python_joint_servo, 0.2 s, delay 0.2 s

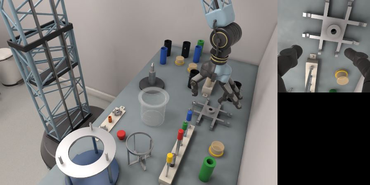R joints -16 80 -17 72 32 33 -22, 813 81 129, -1 0 -100, 99 13 -1, 86, tips 0 -56 176, 30 124 157, 0 53 178, -30 124 157. Torso joints 908. Base. Camera 917 -676 746, -39 65 -65, 86 51 0
arm.servo_j([-0.287, 1.393, -0.296, 1.265, 0.561, 0.579, -0.389])
arm.gripper.move(0.086)
arm.move_thumb(0.000, -0.056, 0.176)
arm.move_index(0.030, 0.124, 0.157)
arm.move_middle(0.000, 0.053, 0.178)
arm.move_ring(-0.030, 0.124, 0.157)
torso.move(0.908)
base.move(0.000, 0.000, 0.000)

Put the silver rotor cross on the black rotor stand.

arm.servo_j([-0.321, 1.522, -0.341, 1.096, 0.615, 0.624, -0.234])
arm.move_index(0.030, 0.125, 0.157)
arm.move_middle(0.000, 0.054, 0.178)
arm.move_ring(-0.030, 0.125, 0.157)
